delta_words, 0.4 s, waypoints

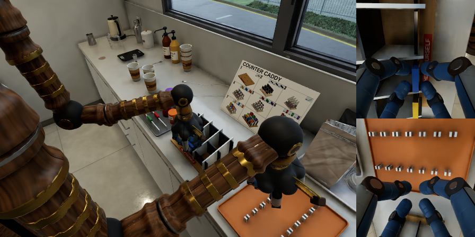R 232 585 333, 20 97 15, -96 16 23, 25, tips 0 -23 179, 22 0 178, 0 22 178, -23 0 178. L -10 701 632, 5 100 6, -21 7 -97, 30, tips 0 25 179, 24 0 179, 0 -25 179, -25 0 179. Base. Camera 1641, -6 65 76, 100 9 0

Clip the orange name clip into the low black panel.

R right 0 close 1t500500500i500500500m500501500r500500500 L left 5 up 21 away 6 open 1t500500500i500500500m499500500r500500500 B500500500
